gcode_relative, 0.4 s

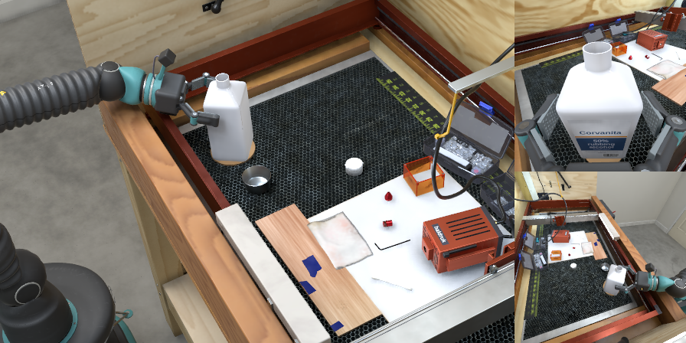R 565 -80 910, 80 -56 -22, -57 -82 0, 96. Camera 135 -1311 1984, 26 67 -70, 89 -45 -10

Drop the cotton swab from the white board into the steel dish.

G91 G1 X-2.5 Y2.1 Z2.3 A0.4 B0.8 C0.0 S96.0
